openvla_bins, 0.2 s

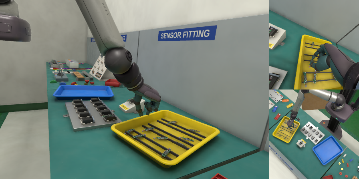R 38 85 619, -8 89 45, 93 -9 36, 3, tips 15 33 124, 16 59 125, 7 43 74, -10 40 66, -21 39 59. Base. Camera 1096, 7 -97 -23

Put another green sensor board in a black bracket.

135 139 127 132 129 128 0 128 131 128 129 125 128 128 128 127 128 128 127 128 128 127 128 128 128
